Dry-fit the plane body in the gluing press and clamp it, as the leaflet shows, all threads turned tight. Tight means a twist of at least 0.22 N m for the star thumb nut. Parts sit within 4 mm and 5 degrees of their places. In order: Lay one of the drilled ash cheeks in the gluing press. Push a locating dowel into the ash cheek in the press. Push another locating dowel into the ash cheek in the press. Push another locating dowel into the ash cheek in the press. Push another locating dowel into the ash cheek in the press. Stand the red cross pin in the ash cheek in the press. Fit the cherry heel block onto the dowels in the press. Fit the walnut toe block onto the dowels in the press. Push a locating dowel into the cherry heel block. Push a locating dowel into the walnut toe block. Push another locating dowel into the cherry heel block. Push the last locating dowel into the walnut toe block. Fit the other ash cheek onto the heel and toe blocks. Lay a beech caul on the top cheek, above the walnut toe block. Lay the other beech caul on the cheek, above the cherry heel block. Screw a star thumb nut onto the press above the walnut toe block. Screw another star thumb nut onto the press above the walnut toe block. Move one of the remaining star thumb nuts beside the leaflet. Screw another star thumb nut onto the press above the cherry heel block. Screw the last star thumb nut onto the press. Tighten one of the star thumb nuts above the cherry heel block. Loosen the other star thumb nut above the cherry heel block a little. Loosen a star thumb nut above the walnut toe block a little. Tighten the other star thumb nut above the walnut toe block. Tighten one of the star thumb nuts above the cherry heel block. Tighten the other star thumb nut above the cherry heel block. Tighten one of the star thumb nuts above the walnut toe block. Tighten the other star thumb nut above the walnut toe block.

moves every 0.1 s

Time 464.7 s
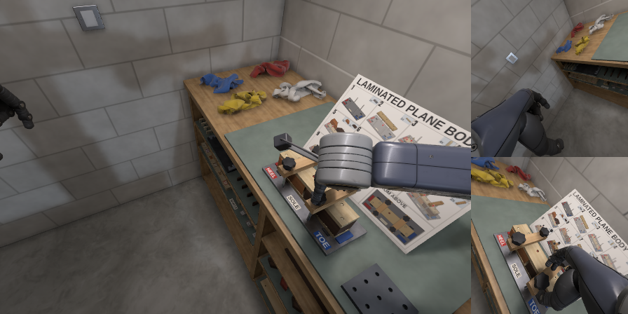C546 R548607327500600500559500581049t515515624i524579625m506579625r490540566l479539560e609548288 L403563322500600500500500400044t515494624i515413625m506456574r490460566l479461559e371555239 E500546

hold
hold
R501499499
R501500499t500504500i500496500m500496500
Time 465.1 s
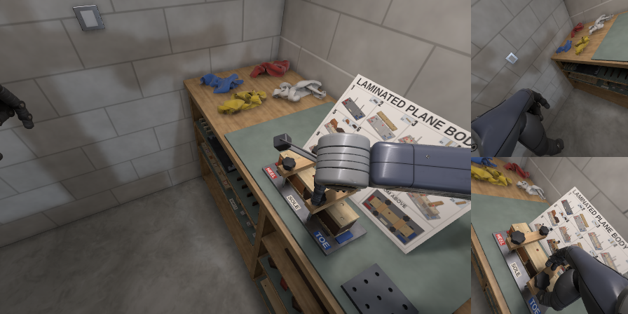C546 R549608326500600499560501580049t515515624i524579625m506579625r490540566l479539560e608548288 L403563322500600500500500400044t515494624i515413625m506456574r490460566l479461559e371555239 E500546

R500504499t500505500i500495500m500495500
R500507499i500495500m500495500
R500509498501500500500t500504500i500495500m500495500
R501508498t500504500i500495500m500495500
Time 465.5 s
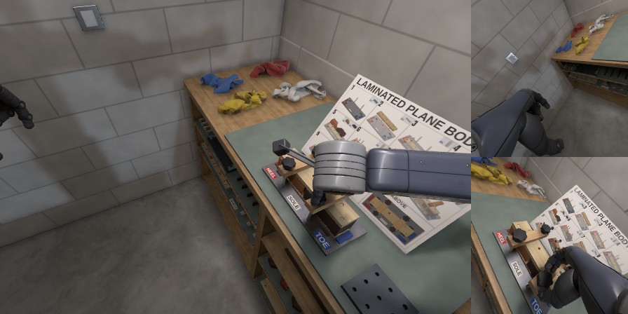C546 R548612326500600500560500580036t515521624i524572625m506572625r490540566l479539560e608550289 L403563322500600500500500400044t515494624i515413625m506456574r490460566l479461559e371555239 E500546

R501505499t500504500i500495500m500495500
Rt499504500i500495500m500495500
Rt499500500i499500500m500499500
R500500499500499500500t502521494i498491497m500490496r500500499l500500499
R500500498500492500500t505541483i497480493m499481491r500500497l500500497
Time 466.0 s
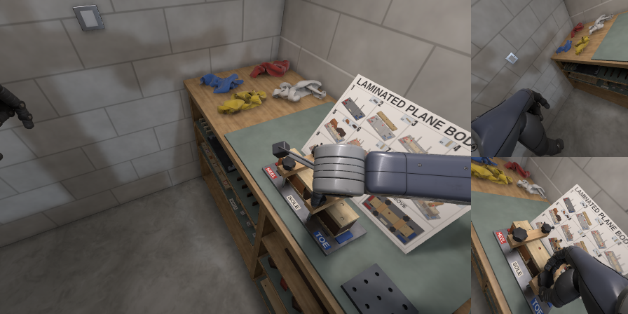C546 R548612326500600500560500580030t515524624i523568625m506568625r490540566l479539559e608551289 L403563322500600500500500400044t515494624i515413625m506456574r490460566l479461559e371555239 E500546

R501499498500485500500t507552470i497473489m499474486
R501499499500479500500t506550471r500500497l501500497e516496477
R500499499500476500500t505551471i497471488m500474487r500500497
R500499500501474500500t502550471m499476488r500500497l501501498
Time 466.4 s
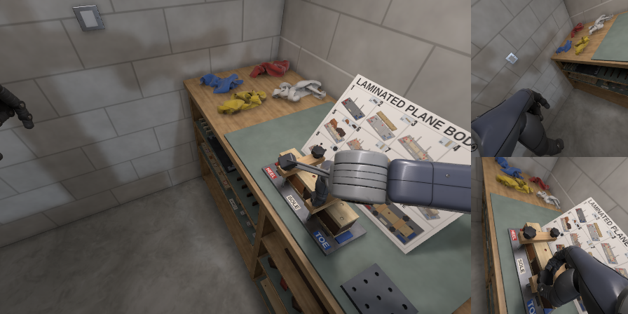C546 R548612326500600500535500594026t521527624i519569625m504565624r490540562l479539556e614550280 L403563322500600500500500400044t515494624i515413625m506456574r490460566l479461559e371555239 E500546

R500499500501472500500t500550471i501469487r500500497l500500498e517501466
R501499499500472500500
R498499499500472501500t493549471m499478489r500501497l500500498
R497499498500474501500t489549471i497471488m498479489l500501498e510500472
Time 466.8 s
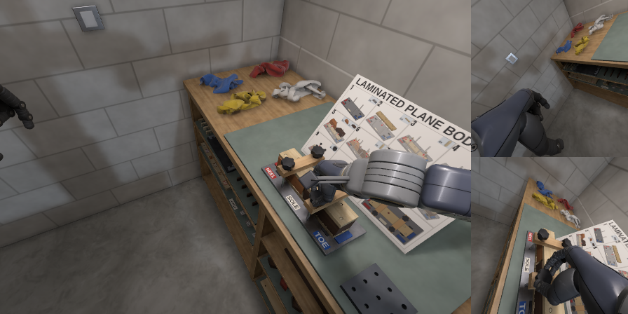C546 R549613327501600500500500600023t531528623i524567625m507563624r490540559l479539554e621551266 L402563322500600500500500400044t515494624i515413625m506456574r490460566l479461559e370555239 E500546

R496499498500478501500t486549471i495473489
R495498497500486501500t483548471m498481490r499501499l500501499
Rt482548472i500471488r499501499l500501499
Ri502469487
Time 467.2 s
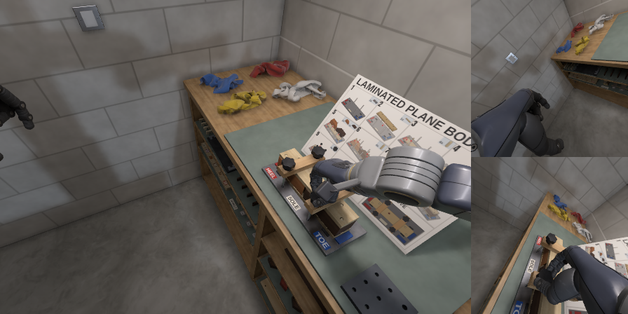C546 R549613326501600501476499597019t532531622i516568624m502561623r490542557l478541552e623550261 L403563322500600500500500400044t515494624i515413625m506456574r490460566l479461559e371555239 E500546

Rt484545473i503468486m502480489r500501499l500501499
R499499499499500501500t489538481i502474490m503483491
R498499498499508502500t494513497i498491498m500494498
R496499497499516502500t497500500i494502500m497500500r500499501l500499501
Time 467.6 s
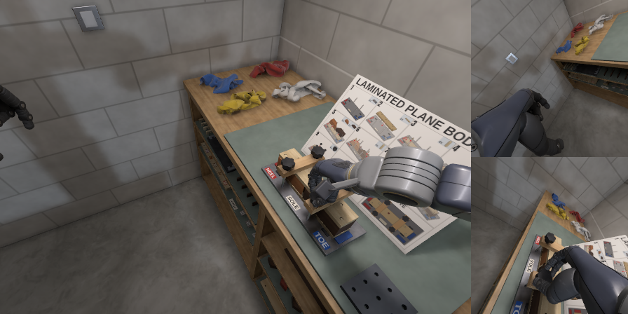C546 R549613327501600501481499598020t533529623i522567625m505562624r490542556l478542551e622550262 L402563322500600500500500400044t515494624i515413625m506456574r490460566l479461559e370555239 E500546

R497499497499519501500t498499500i496503500m498502500e492497521
R499500498499519500500t500499499i497504500m499503500
R500500499500517500500t500497499i499504499m499503499
R501500499500516500500t493487501i500513500m500512500r500500502l501499503
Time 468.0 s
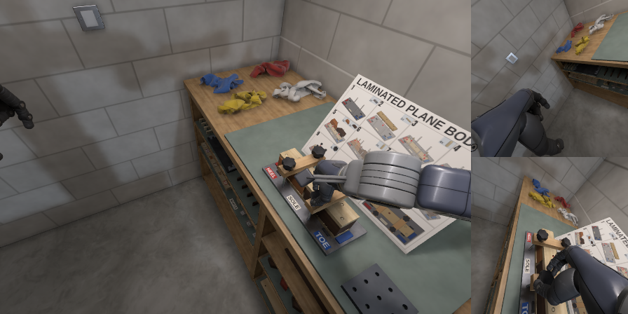C546 R548612326500600501508499600027t531527622i518572625m502566624r490541557l478541552e619550271 L403563322500600500500500400044t515494624i515413625m506456574r490460566l479461559e371555239 E500546

R501500499500519500500t489488502i503512501m502514501r500499506
R501499499500521500500t488491502i504506501m503509501e485499527
R500499499500514500500t491497501i504498500m503503501r500500503l501498503
Ri503495499m502500500r500500502l501498503
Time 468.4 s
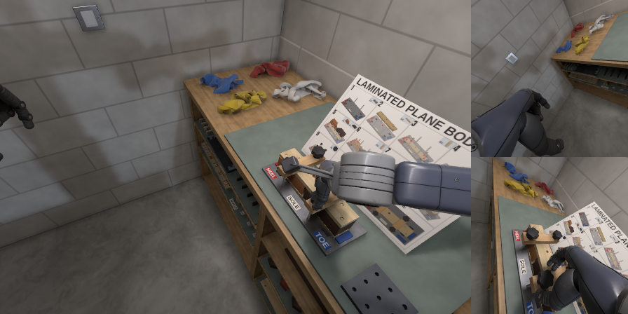C546 R548612326500600501534499594050t518515624i522582626m505579625r490540563l479539555e615550280 L403563322500600500500500400044t515494624i515413625m506456574r490460566l479461559e371555239 E500546

Rt497500500i502496500r500500502
R501500499500500500500r500500502l500500502
Rt499504500i501497500m500496500r500500502l500501502
Rt499505500i500495500m500495500
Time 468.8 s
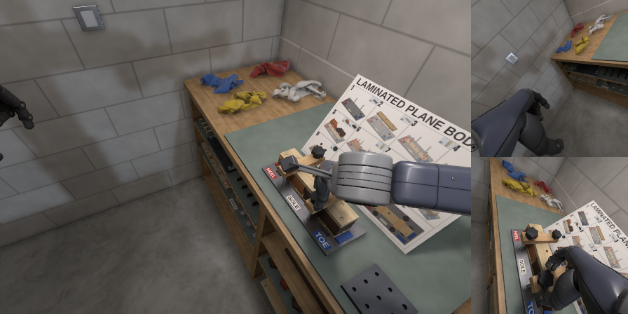C546 R548612326500600500534500594047t516516625i524577625m506577625r490540565l479538559e615550280 L403563322500600500500500400044t515494624i515413625m506456574r490460566l479461559e371555239 E500546

Ri500495500
Rt500504500i500495500m500495500
Rt500504500i500495500m500495500
Rt500504500i500495500m500495500
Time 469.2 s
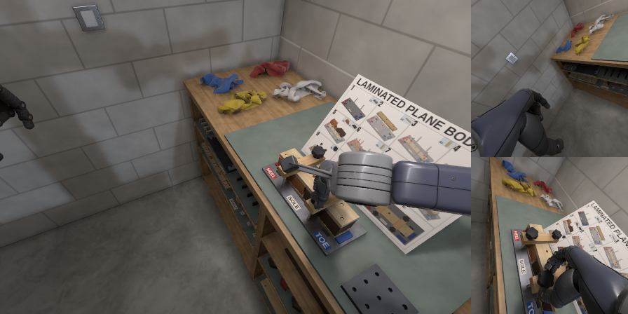C546 R548613326500600500534500594035t515521625i524571625m506571625r490540566l479539559e615550280 L403563322500600500500500400044t515494624i515413625m506456574r490460566l479461559e371555239 E500546

Rt500501500i500495500m500495500
R501500499499500500500t500499500i500499500m500496500
R501500498499499500500m500498500
R501500498500494500500t501521495i499490497m500493497r500500499l500500499
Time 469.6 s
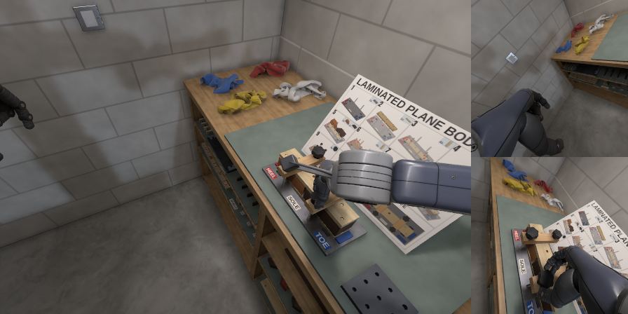C546 R549613326500600500534500594033t515521625i524569626m506567625r490540566l479539559e615550280 L403563322500600500500500400044t515494624i515413625m506456574r490460566l479461559e371555239 E500546

R501500498500487500500t504539486i497480494m500484493r500500497l500500498
R501499498500482500500t504542482i497478492m499481491l501500497e511499478
R501499499501480500500t503542481i497477492m499480491r500500497
R500499500501478500500t501545477i497474490m499478489r500500497l501501497
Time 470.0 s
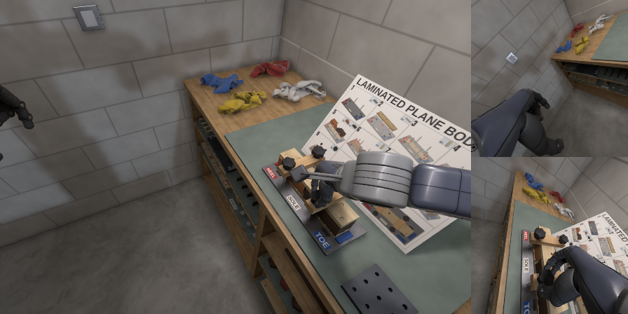C546 R549613326500600500510500599026t521526624i524567625m505565625r490540563l479539556e619550271 L403563322500600500500500400044t515494624i515413625m506456574r490460566l479461559e371555239 E500546

R500499500500477500500t499546476i496474490m501478489r500500497e511500474
R501499500500479501500r500500497l500500498
R500499499500482501500t495545476r500500497l500500498
R498499498500488501500
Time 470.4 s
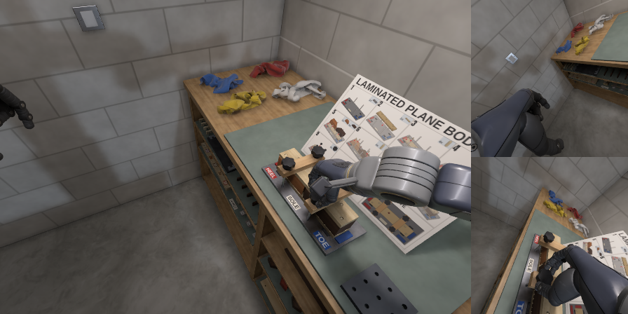C546 R549613327501600500481500598025t526526624i524567625m507565625r490540559l479539553e622550262 L403563322500600500500500400044t515494624i515413625m506456574r490460566l479461559e371555239 E500546

Rt491546476m498479489r500501498l500501498
R498499498
Rt492546476m498477488l500501499
Rt492546476r499501499l500501499
